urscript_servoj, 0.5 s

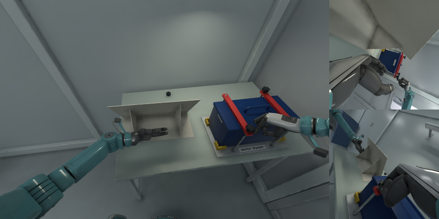R joints 14 54 -8 86 105 -60 -61, 462 -351 950, 14 31 -94, 61 72 33, 0, tips 21 44 80, 18 43 123, 6 44 75. L joints 27 21 -42 60 135 -54 36, 464 35 922, -7 -87 48, -52 45 73, 40, tips 15 -20 124, 22 -74 125, 4 -74 125. Torso joints 382. Base. Head 3 48. Camera 122 4 1437, 67 3 -74, 5 -100 0
servoj([0.2397, 0.9475, -0.1447, 1.5092, 1.8292, -1.0516, -1.0607]) # right
rq_move(255) # right
set_thumb([0.021, 0.044, 0.080]) # right
set_index([0.018, 0.043, 0.123]) # right
set_middle([0.006, 0.044, 0.075]) # right
servoj([0.4670, 0.3675, -0.7316, 1.0496, 2.3633, -0.9450, 0.6286]) # left
rq_move(149) # left
set_thumb([0.015, -0.020, 0.124]) # left
set_index([0.022, -0.074, 0.125]) # left
set_middle([0.004, -0.074, 0.125]) # left
set_torso([0.382])
set_base([0.000, 0.000, 0.0000])
set_head([0.0512, 0.8366])

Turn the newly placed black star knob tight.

servoj([0.4338, 0.8572, -0.2618, 1.3902, 1.7935, -1.1759, -1.1250]) # right
set_thumb([0.021, 0.045, 0.081]) # right
set_index([0.018, 0.047, 0.124]) # right
servoj([0.4703, 0.3643, -0.7325, 1.0433, 2.3627, -0.9457, 0.6286]) # left
set_thumb([0.015, -0.019, 0.124]) # left
set_index([0.021, -0.074, 0.125]) # left
set_middle([0.004, -0.075, 0.125]) # left
set_base([0.000, 0.000, 0.0003])
set_head([0.0522, 0.8363])
